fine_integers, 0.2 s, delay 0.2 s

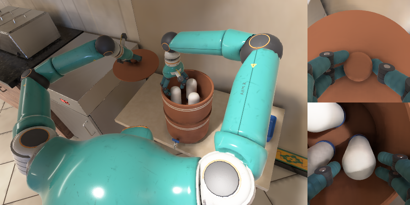R 481 -56 335, 0 -1 -100, -57 82 -1, 50, tips 0 -34 145, 12 34 147, -12 31 147. L 590 156 412, 66 -11 -74, -17 -99 -1, 27, tips 0 23 145, 12 -21 145, -12 -21 146. Base. Camera -101 -178 932, 61 25 -75, 22 -96 -14
48104,-5579,33477,9444,-29904,128,4951,0,-3428,14539,1151,3390,14675,-1152,3076,14678,59042,15636,41175,28743,-2481,11042,2716,0,2318,14508,1152,-2077,14495,-1152,-2138,14561,0,0,0

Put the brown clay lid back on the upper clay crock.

47989,-5451,33604,21545,-22742,50,5136,0,-3339,14477,1152,3393,14688,-1152,3381,14688,58896,15642,41526,28735,-2485,11066,1232,0,-778,13013,1152,429,13391,-1151,-27,13759,7,-5,-1
